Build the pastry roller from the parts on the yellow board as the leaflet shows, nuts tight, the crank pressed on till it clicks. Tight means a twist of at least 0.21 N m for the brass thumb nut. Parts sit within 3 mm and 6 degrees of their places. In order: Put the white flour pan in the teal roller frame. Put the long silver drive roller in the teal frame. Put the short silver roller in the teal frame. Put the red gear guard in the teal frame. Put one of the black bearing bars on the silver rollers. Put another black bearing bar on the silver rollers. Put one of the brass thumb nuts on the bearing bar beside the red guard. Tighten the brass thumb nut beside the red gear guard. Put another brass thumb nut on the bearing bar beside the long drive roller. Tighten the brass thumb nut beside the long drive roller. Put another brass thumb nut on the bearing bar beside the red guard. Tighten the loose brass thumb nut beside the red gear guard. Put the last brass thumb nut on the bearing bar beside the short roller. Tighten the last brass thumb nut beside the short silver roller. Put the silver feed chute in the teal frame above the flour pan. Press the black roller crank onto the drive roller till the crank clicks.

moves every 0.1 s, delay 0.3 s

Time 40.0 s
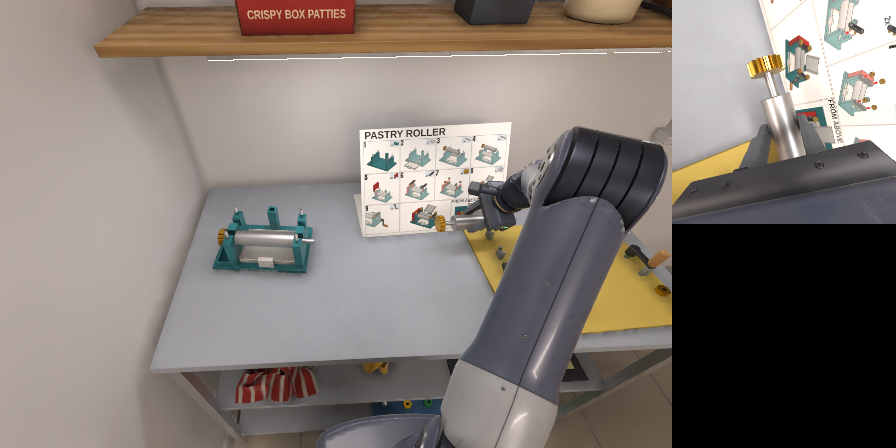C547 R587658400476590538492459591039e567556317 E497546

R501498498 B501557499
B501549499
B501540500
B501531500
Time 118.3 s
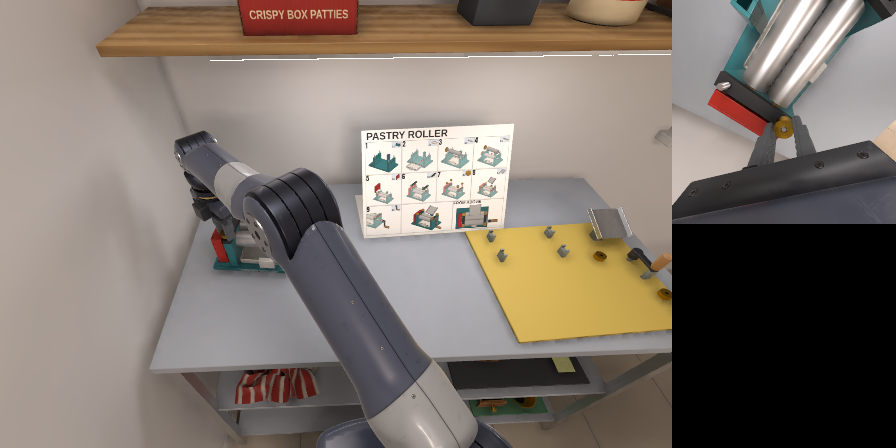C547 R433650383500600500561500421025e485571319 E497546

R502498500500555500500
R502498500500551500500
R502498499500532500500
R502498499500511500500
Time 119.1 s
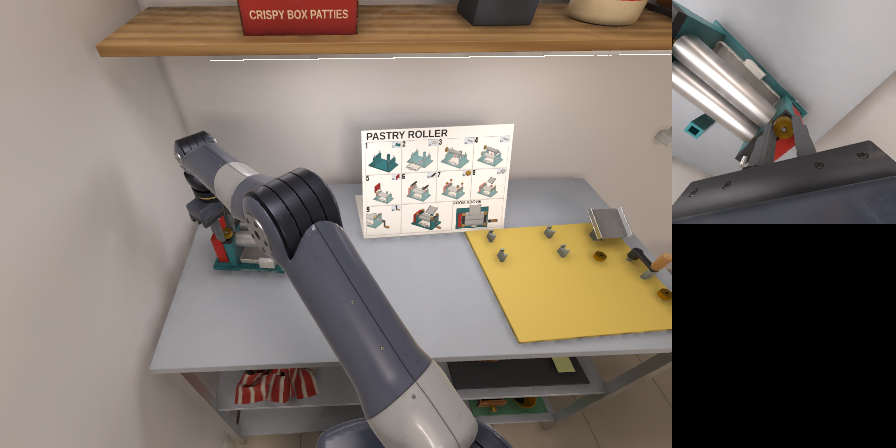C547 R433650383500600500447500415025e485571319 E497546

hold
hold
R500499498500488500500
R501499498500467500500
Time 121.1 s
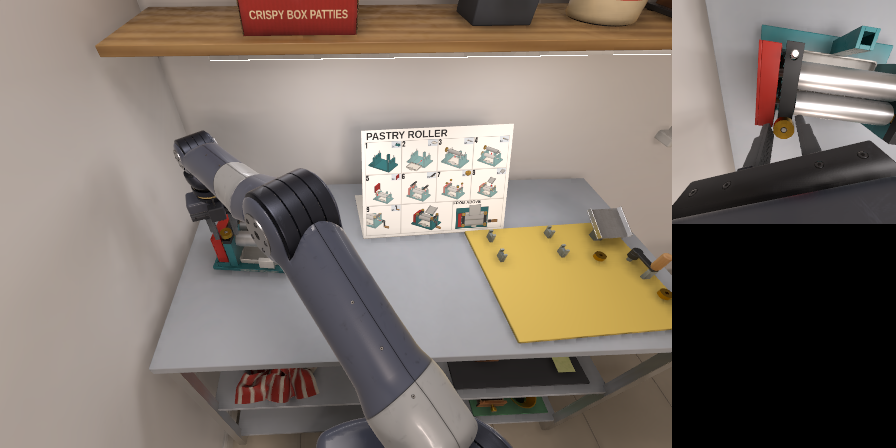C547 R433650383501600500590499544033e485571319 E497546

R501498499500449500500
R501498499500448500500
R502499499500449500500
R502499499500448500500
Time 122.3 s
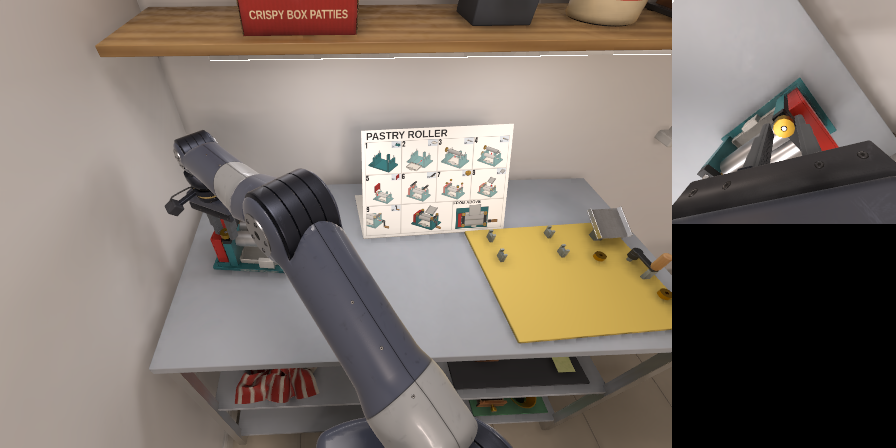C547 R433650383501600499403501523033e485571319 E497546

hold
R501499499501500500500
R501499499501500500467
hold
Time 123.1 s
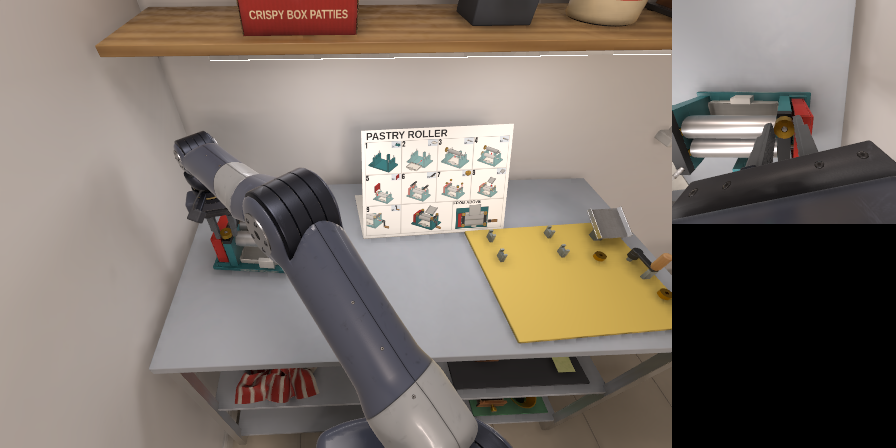C547 R433650383501600500403501478025e485571319 E497546

R501498499500512500500
R501498499500534500500
R501498499500548500500
R502498499500553500500
R502498500500553500500
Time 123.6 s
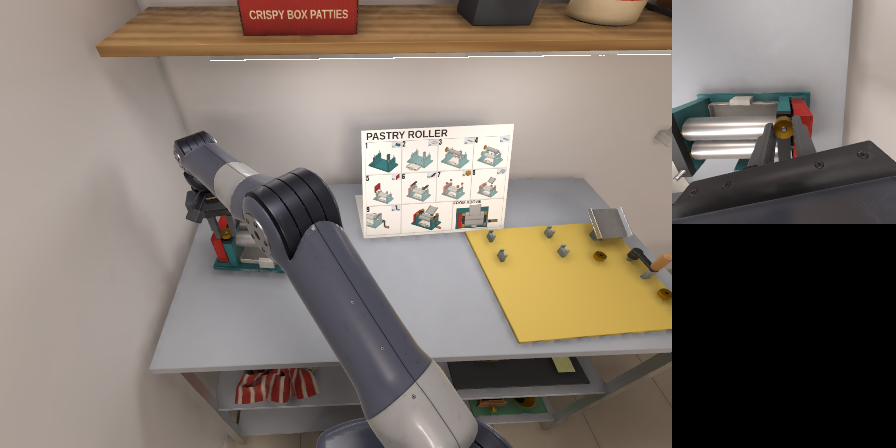C547 R433650383501600500401501485025e485571319 E497546

R502498500500554500500
R501498500500554500500
R501498499500554501500
R501498499500553501500
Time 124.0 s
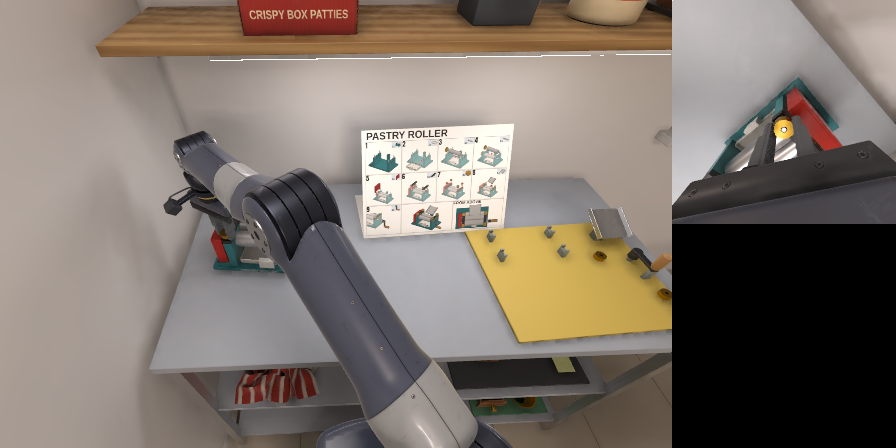C547 R433650383501600500425501566025e485571319 E497546

R502498500500553500500
R502498500500553500500
R502498500501554500500
R501498500501554500500
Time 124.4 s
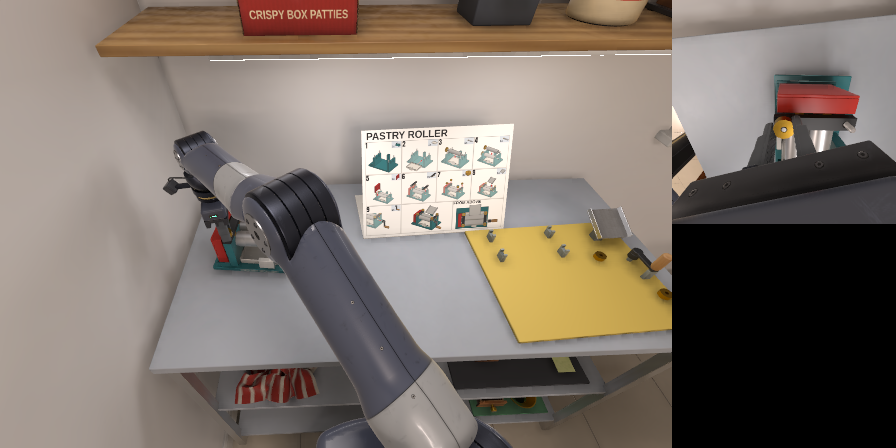C547 R433650383501600500496500600025e485571319 E497546

R501498500501553500500
R501498500501553500500
R502498500501553500500
R502498500501554500500
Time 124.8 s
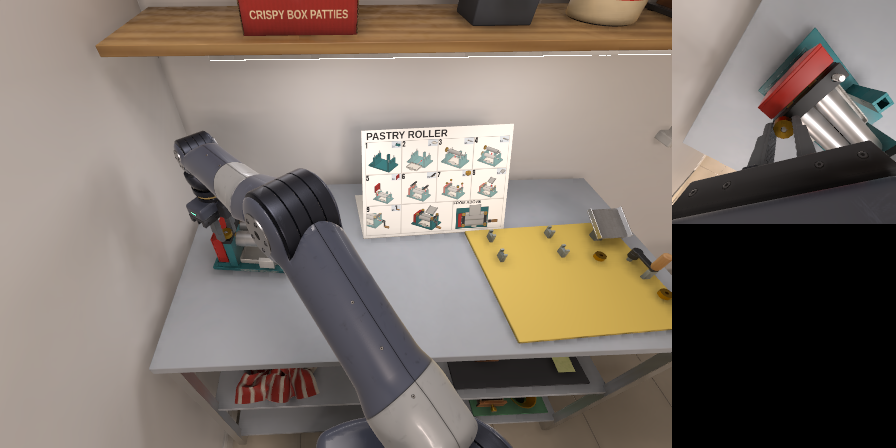C547 R433650383501600499570500571025e485571319 E497546

R502498500501553500500
R502498500501554500500
R502498500501554500500
R502498500500553500500
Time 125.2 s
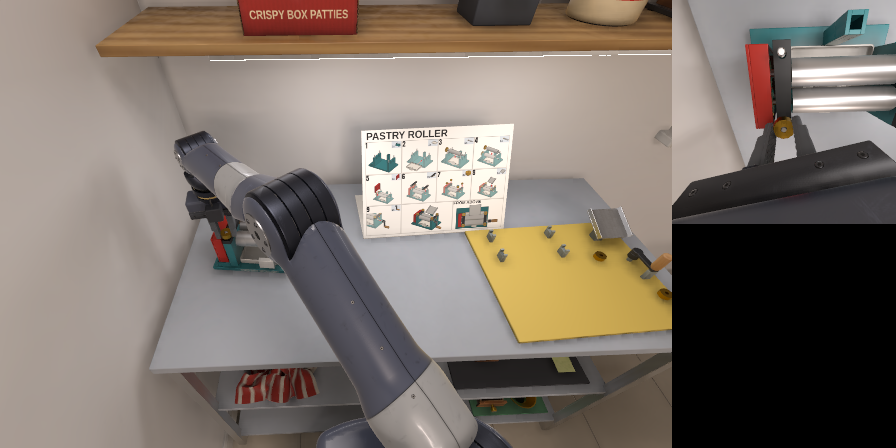C547 R433650383500600499600500499025e485571319 E497546

R502498500500554500500
R502498500501553500500
R502497500500554500500
R502497500500542500500
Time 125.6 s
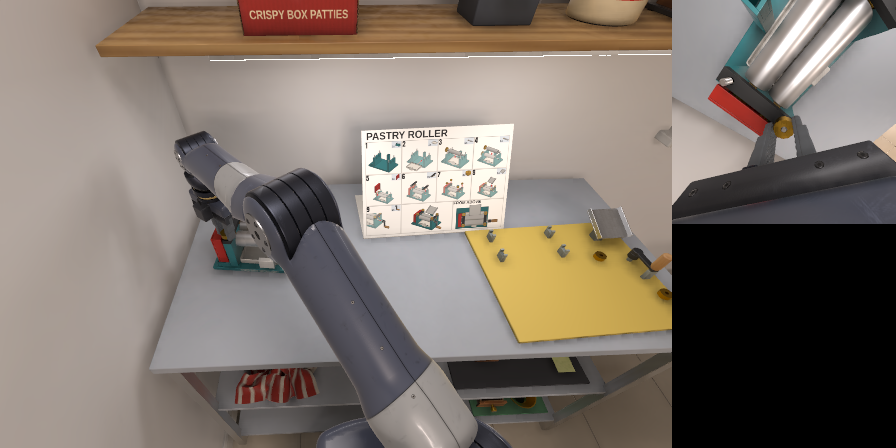C547 R433650383500600499575499434025e485571319 E497546

R501497499500521500500
R501497499501507500500
hold
hold
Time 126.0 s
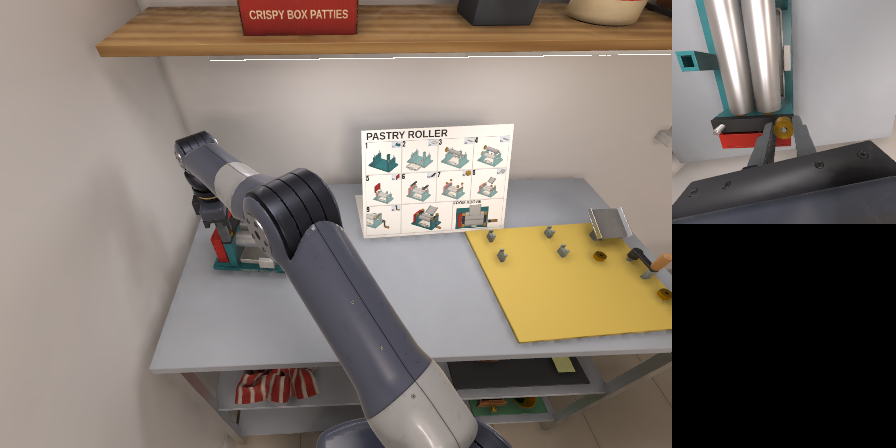C547 R433650383500600499509499400026e485571319 E497546

R501498500500502500510
hold
R501498499
hold
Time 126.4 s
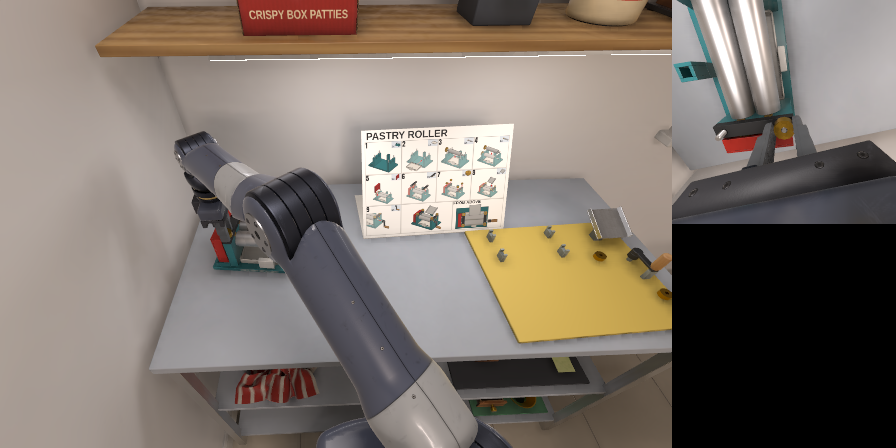C547 R433650382501600500508500400026e485571319 E497546

R501494498
R501485499
R502479498
R504479495
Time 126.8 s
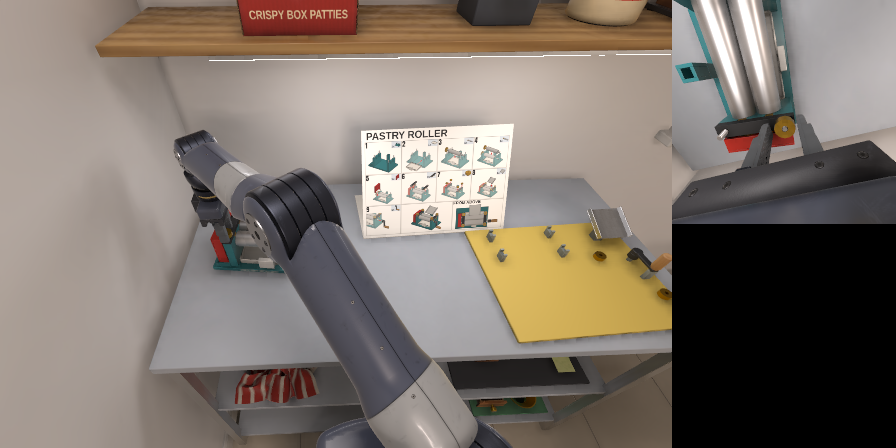C547 R433649383501600500506500400036e485571319 E497546

R505485494
R503493496
hold
hold
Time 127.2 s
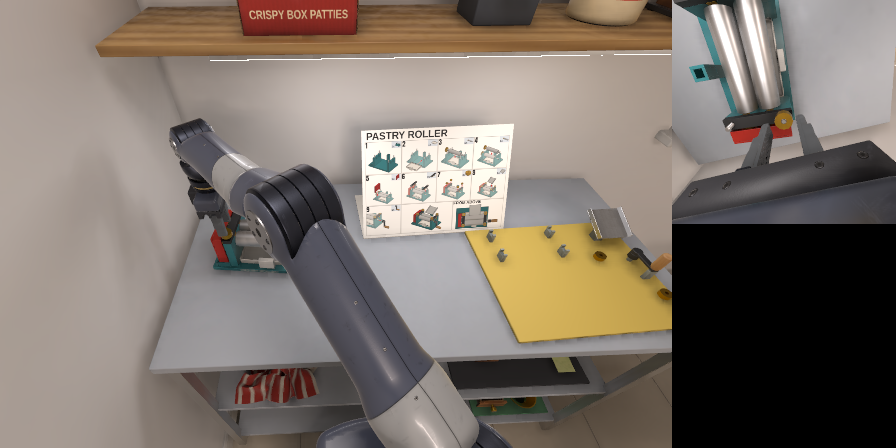C547 R433641382501600500506500400036e487567317 E497546

B500499500
B500491500
B500477500
B500462500
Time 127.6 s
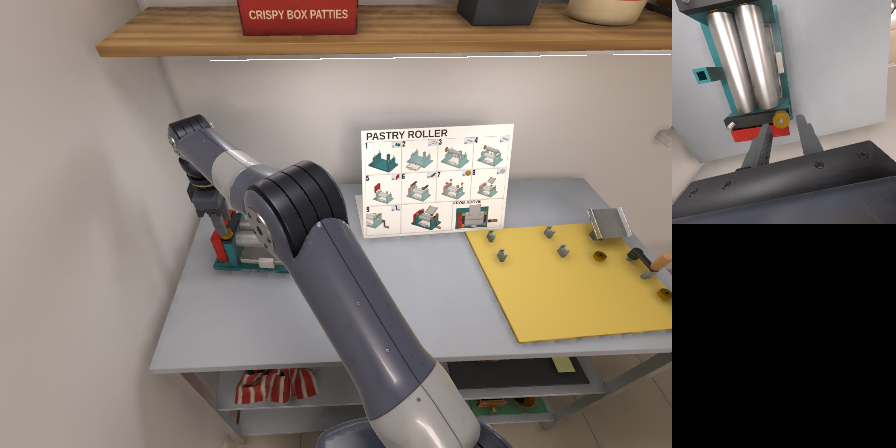C547 R434641381501600500506500400036e487567317 E497546

B500451500
B500448500
B500452500
B500461500
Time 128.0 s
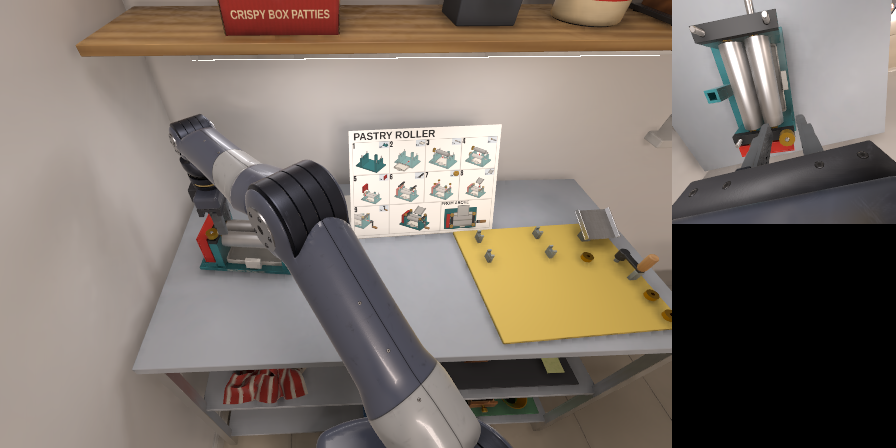C547 R434641381501600500506500400036e488566317 E497546

B500474500
hold
hold
hold
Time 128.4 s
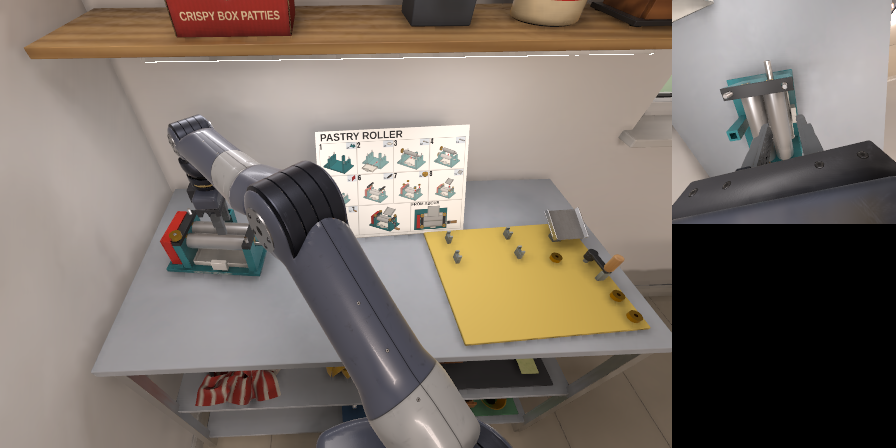C547 R433641381500600500506500400036e486567317 E497546

hold
R503498500
hold
hold
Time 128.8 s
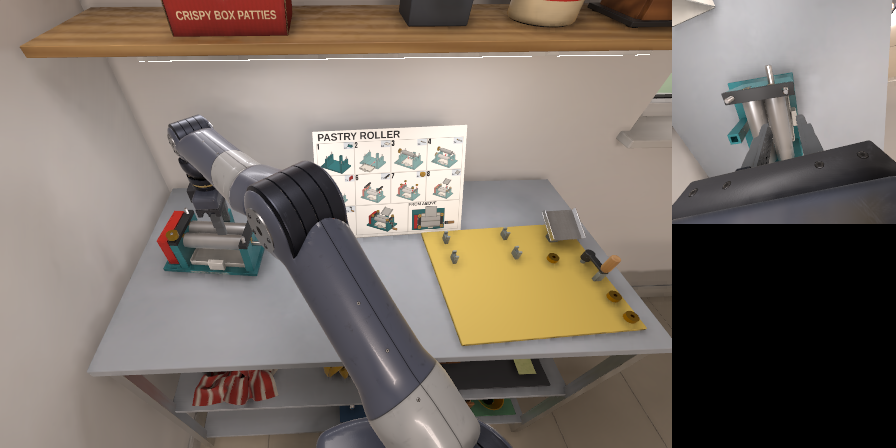C547 R434641381501600500506500400036e487567317 E497546

R503498499
R510495499500498500500
R520493499500495500500
R535493500500492500500
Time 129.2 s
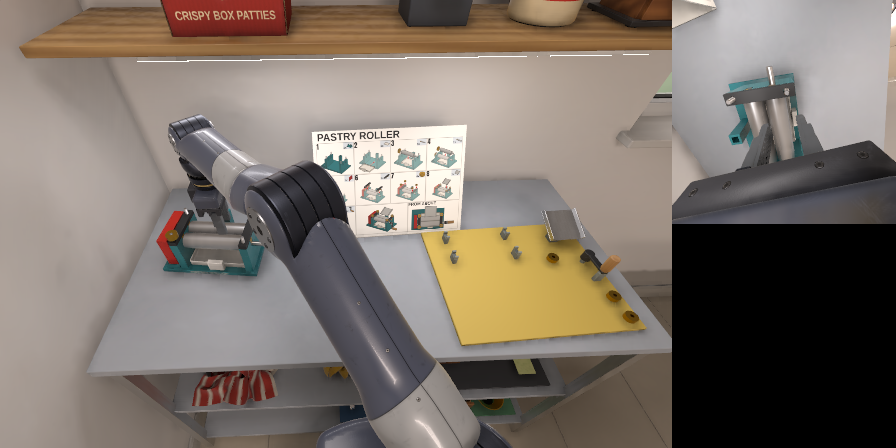C547 R434641381501600500506500400036e487567317 E497546

R547495500500490500510
R554497500500490500500
R555499500500490500500
R556501500500489500500
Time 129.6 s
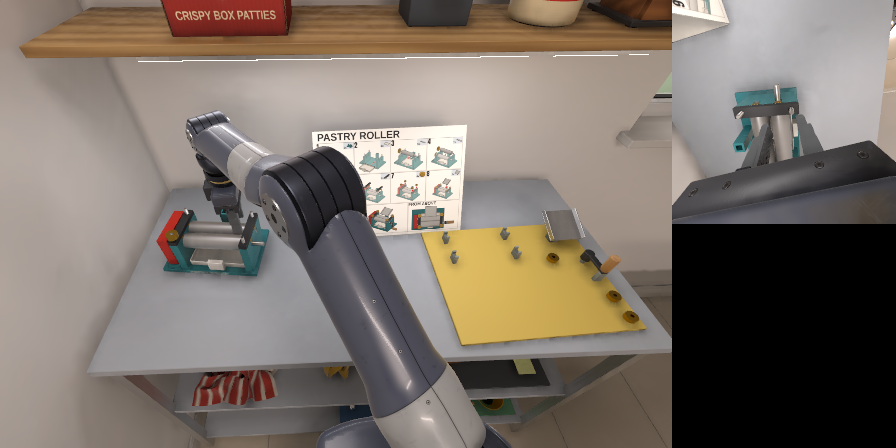C547 R445639382501600500515499401036e492561316 E497546

R556502500500488500500
R556502500500489500500
R556503500500489500500
R556504500500489499500
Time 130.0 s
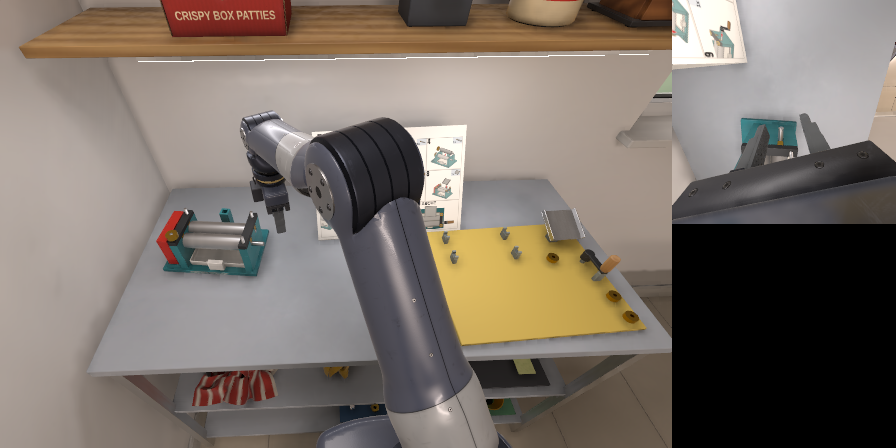C547 R472639382500600500534500406046e508549312 E497546

R555504500500489499500
R556505500500488500500
R555505500500488500500
R556505500500488499500
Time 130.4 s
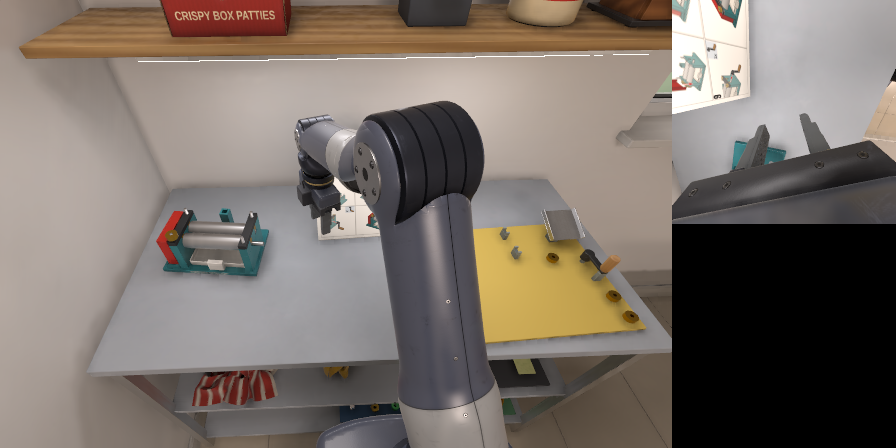C547 R496641382500600500549500413046e519544310 E497546

R555506500500488499500
R556507500500488500500
R556506500500488500500
R555506500501488499500
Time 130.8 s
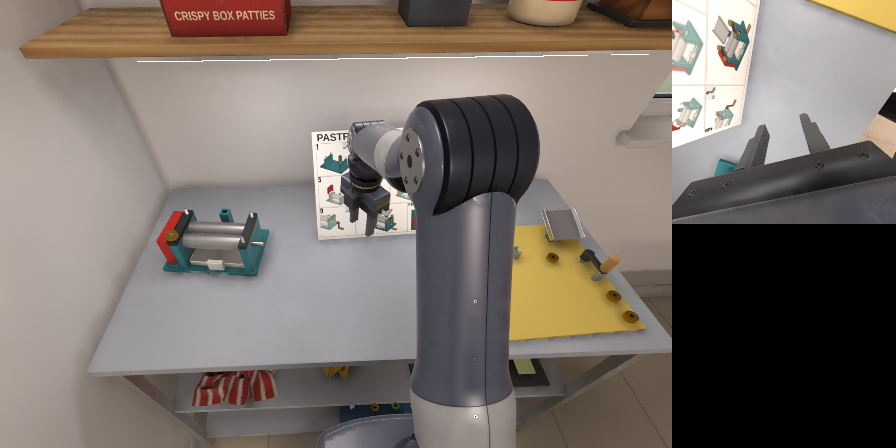C547 R520644382500600499564500423046e529543310 E497546

R555507500501488499500
R555508500500488500500
R555508500500488500500
R555507500500488499500
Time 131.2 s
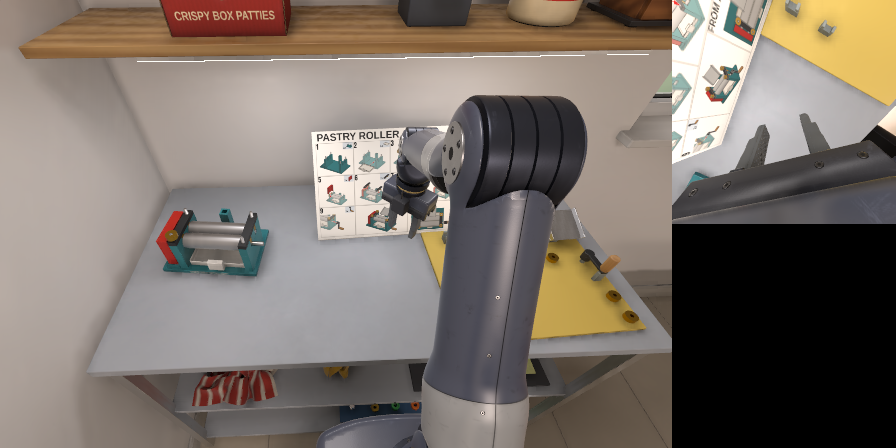C547 R541647382500600500576500435046e536543310 E497546

R555508500500488499500
R554508500500488499500
R554508500500488499500
R555509501500488500500
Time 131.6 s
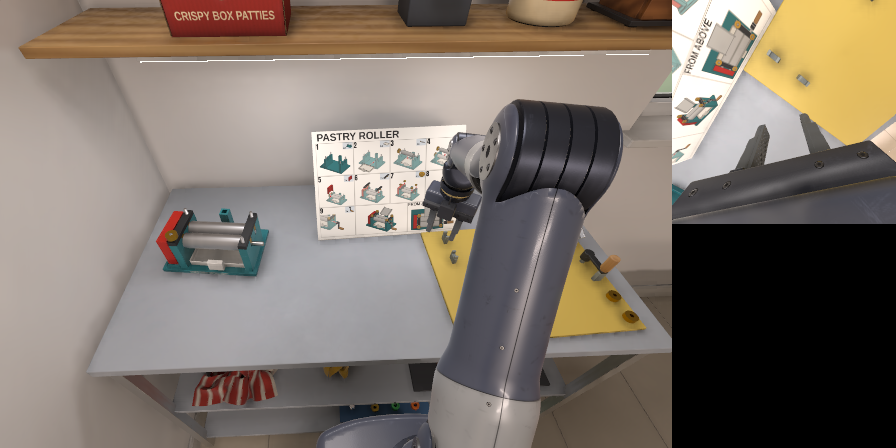C547 R568651383499600500588500452046e550547314 E497546

R555510501500488500500
R554510500501489499500
R553509500501489499500
R554510500500488499500
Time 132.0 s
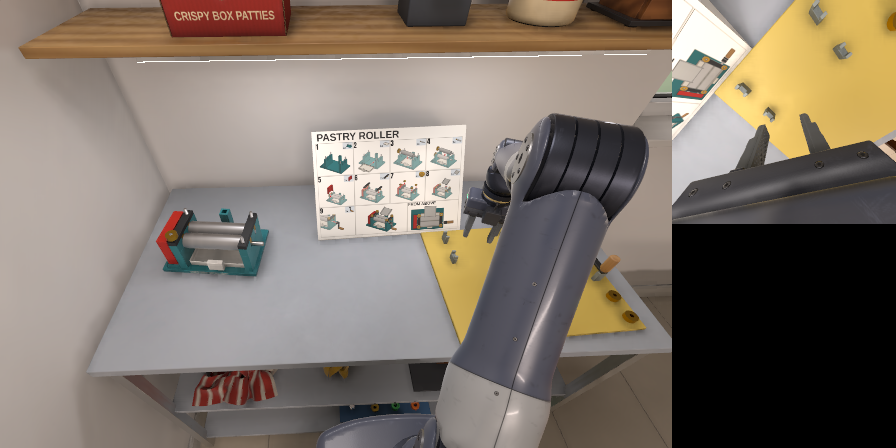C547 R592655383499600499595501469046e562554317 E497546

R554511500500489499500
R554512500500489500500
R553513500500489500500
R551514500501490499500
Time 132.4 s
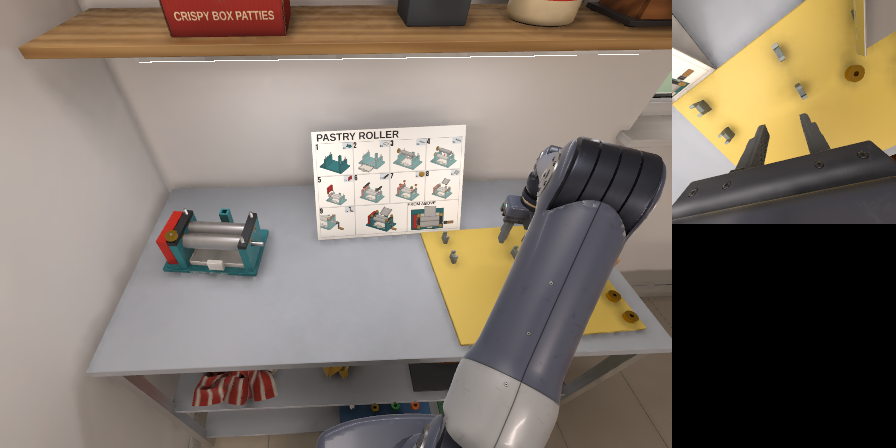C547 R616660383500600499599500486046e574563320 E497546

R546515500501490499500
R534514500500491499500
R520512500500494499500
R509507499500497500500
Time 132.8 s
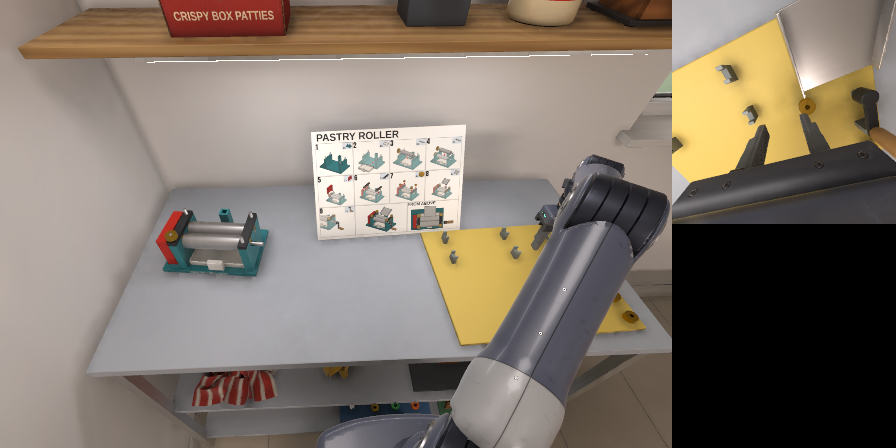C547 R638666383499600500600501502046e587579323 E497546

hold
hold
hold
hold
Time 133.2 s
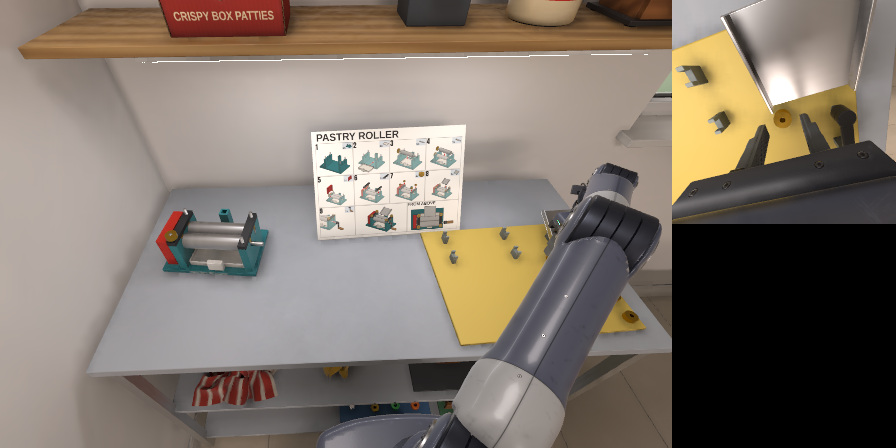C547 R644670383499600499600501508046e591586323 E497546

hold
R498499500
hold
hold
hold
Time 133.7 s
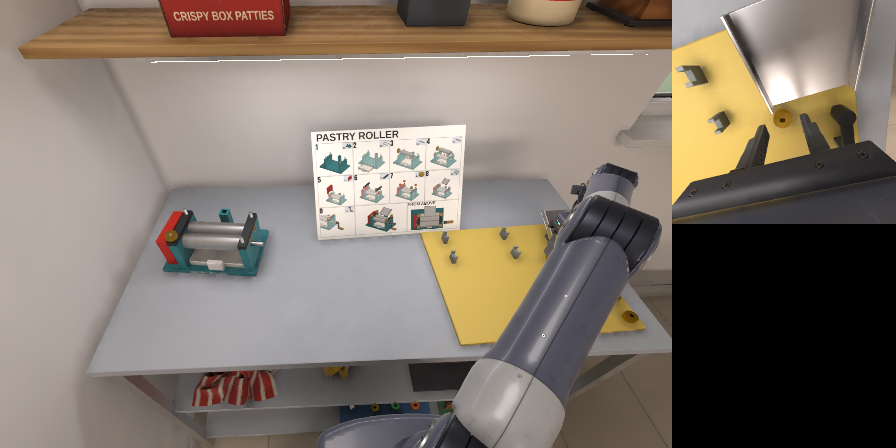C547 R644670383499600499600501508046e591586323 E497546

R499506499501500499500
R498513499
R498515499
R499512499
R500507499
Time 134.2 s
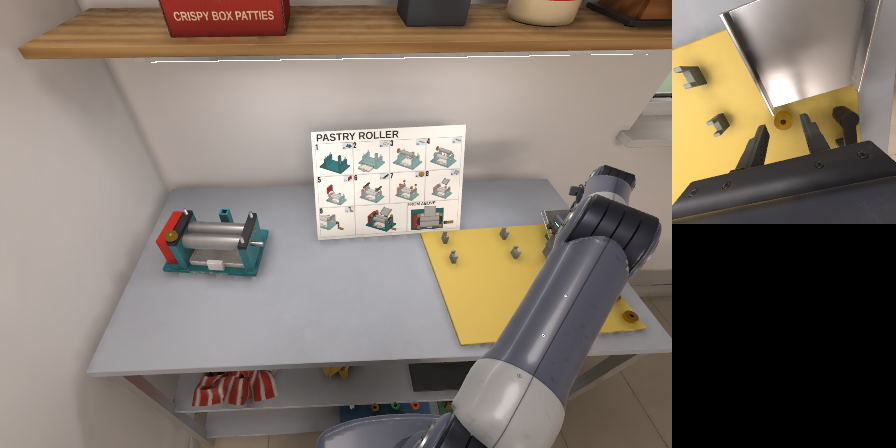C547 R643673383500600500600500508046e591586324 E497546

hold
hold
R499499499500500500460
R499499499500500500460
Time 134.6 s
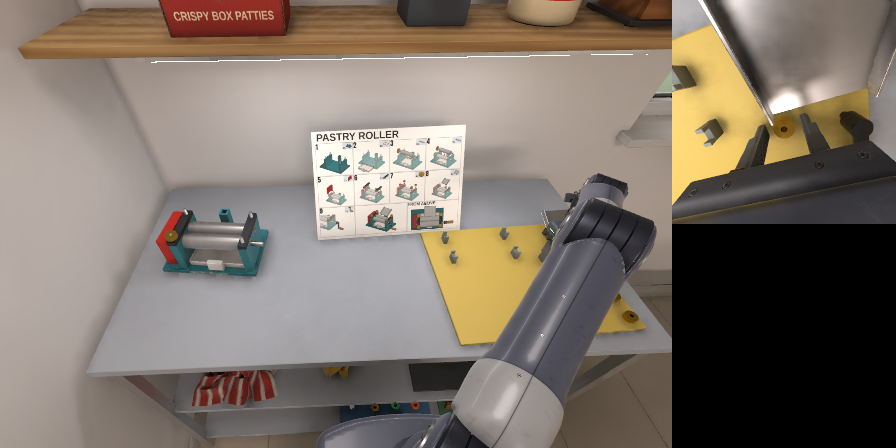C547 R643677383500600500600500508046e591588324 E497546

R499499499500500500460
hold
hold
hold
R500499500500500500463
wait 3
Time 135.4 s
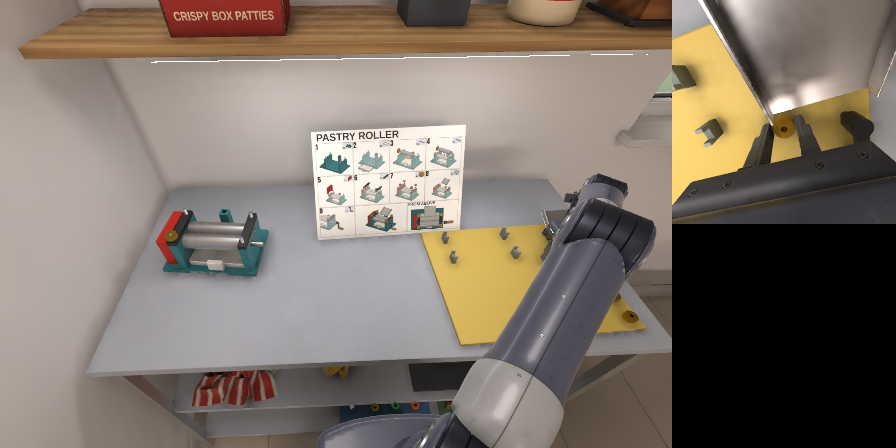C547 R643677383500600500600500508028e591588324 E497546

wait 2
R499491499500499500500
R496481499500498500500
R484474498500494500500
R470472498500490500500
R458474498500488500500
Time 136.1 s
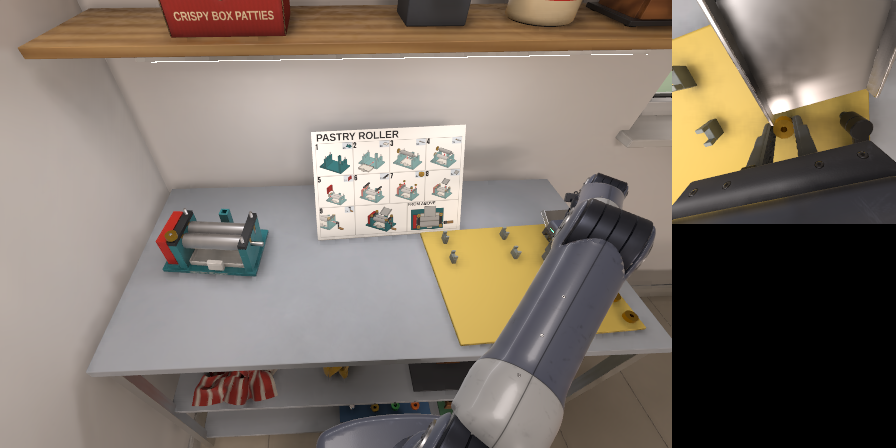C547 R643674383500600500600500509027e590586324 E497546

R451478497500487500500
R447481497500487500500
R447483497500487500500
R446485497500487500500
